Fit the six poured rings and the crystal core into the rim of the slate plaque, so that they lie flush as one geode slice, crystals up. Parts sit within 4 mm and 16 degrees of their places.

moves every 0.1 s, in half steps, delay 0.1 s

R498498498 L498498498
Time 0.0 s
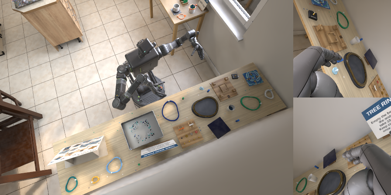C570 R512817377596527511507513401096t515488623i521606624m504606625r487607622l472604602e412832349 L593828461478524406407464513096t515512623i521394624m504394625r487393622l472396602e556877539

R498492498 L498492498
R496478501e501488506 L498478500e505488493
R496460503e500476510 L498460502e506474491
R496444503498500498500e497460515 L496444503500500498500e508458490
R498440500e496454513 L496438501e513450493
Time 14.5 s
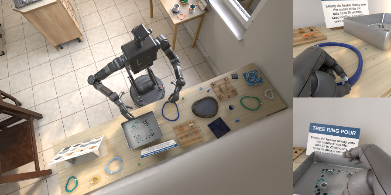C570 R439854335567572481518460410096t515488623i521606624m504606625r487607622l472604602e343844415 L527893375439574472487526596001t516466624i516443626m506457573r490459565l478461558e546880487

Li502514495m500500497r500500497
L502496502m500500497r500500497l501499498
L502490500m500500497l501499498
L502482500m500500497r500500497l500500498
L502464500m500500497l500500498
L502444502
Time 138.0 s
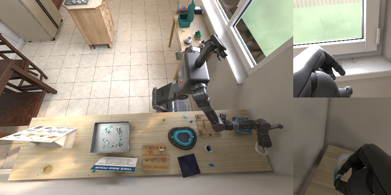C566 R741760260542590487498486401000t515537624i516558625m506545564r490542557l478541551e647745297 L706744477547572449412540476013t515473625i515433626m507457574r490459566l479461559e595760508

R489484544501458497500m500500499r500501499l500501499
R489484544501458497500
R489486544502458499500
R491484543502456499500
R491484543502456499500e462494472
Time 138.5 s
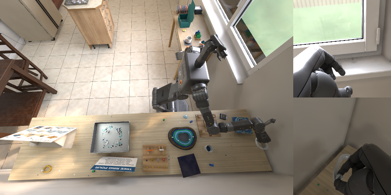C566 R738757271545589502532486406000t515537624i516558625m506545563r490543556l478542550e636748291 L706744477547572449412541476013t515473625i515433626m507457574r490459566l479461559e595760508

R492484545501456497500e465492472
R491484543501458497500e467490473
R489484544502458499500
R489486544502458499500
R492484545500458500500
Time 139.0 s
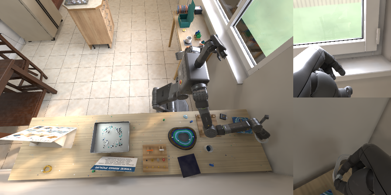C566 R736753283543589519562486423000t515537624i516558625m506545563r490543556l478542550e628747285 L706744477547572449412540476013t515473625i515433626m507457574r490459566l479461559e595760508

R492486545502456499500
R493484542501458497500
R493488535501466497500
R496490528502474499500
R498494515
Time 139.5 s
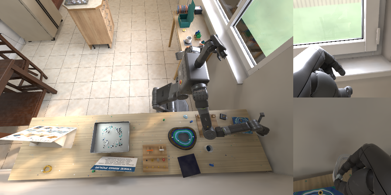C566 R734750293536588532583485446000t515537624i516558625m506545563r490543556l478542550e624744281 L706744477547572449412541476013t515473625i515433626m507457574r490459566l479461559e595760508

R501496506500494500500
R500498500
hold
hold
B498499497
B491498489
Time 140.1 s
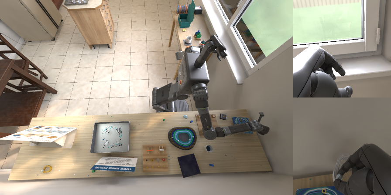C566 R733750294534588533586486450000t515537624i516558625m506545563r490543556l478542550e624743281 L706744477547572449412541476013t515473625i515433626m507457574r490459566l479461559e595760508

B481496476
B470494463
B461492452
B452490441
B446489433
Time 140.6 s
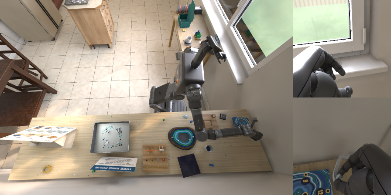C566 R712750280537588530580486442000t515537624i516558625m506545563r490543556l478542550e601743277 L703744465541572445410540485013t515473625i515433626m507457574r490459566l479461559e594759506

B440489426
B436489421
B434489419
R500496504 B434489418
B436489420
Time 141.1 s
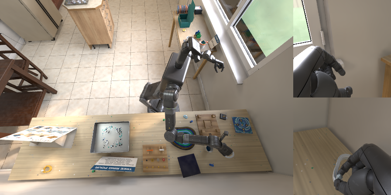C566 R645750252544588520563486423000t515537624i516558625m506545563r490543556l478542550e538743278 L685744433526572436409540509013t515473625i515433626m507457574r490459566l479461559e591760500

B439489424
B444490431
B450491438
B458492447
B467493459
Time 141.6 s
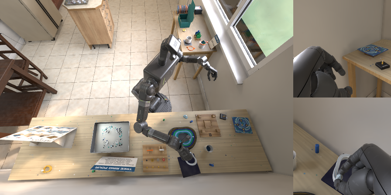C566 R575750243548588507541486410000t515537624i516558625m506545563r490543556l478542550e479743295 L659744408509572431414541532013t515473625i515433626m507457574r490459566l479461559e587760496

B477495472
B487497484
hold
hold
hold
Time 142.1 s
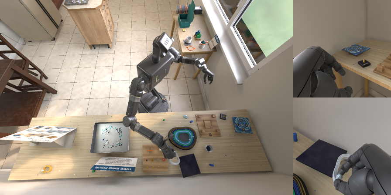C566 R550750244548588503532486406000t515537624i516558625m506545563r490543556l478542550e459743305 L649744400502572431418541540013t515473625i515433626m507457574r490459566l479461559e586760495

hold
hold
hold
hold
hold
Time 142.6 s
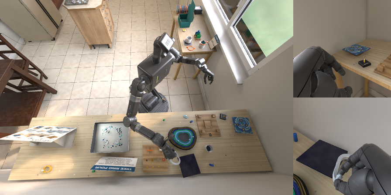C566 R550750244548588503532486406000t515537624i516558625m506545563r490543556l478542550e459743305 L649744400502572431418541540013t515473625i515433626m507457574r490459566l479461559e585760495

hold
R506500506501492502500
R509500515501484502500
R517502525502474503500
R521504531502466503500
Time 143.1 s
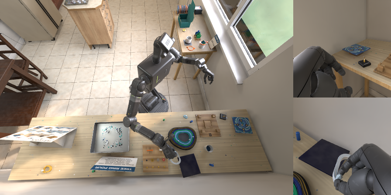C566 R551750245547588506537486408000t515537624i516558625m506545563r490543556l478542550e459743304 L649744400502572431418541540013t515473625i515433626m507457574r490459566l479461559e585760495

R526506536502460503500
R525508538502458503500
R525506538503458505500
R525506538503460505500
R527506537503460505500
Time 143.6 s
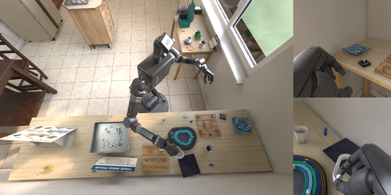C566 R556752254540589521564490424000t515537624i516558625m506545563r490543556l478542550e461741303 L649744400502572431418541540013t515473625i515433626m507457574r490459566l479461559e585760495

R527508537503460505500
R527506537503460505500
R525506538503460505500
R525506538503460505500
R525506538503460505500
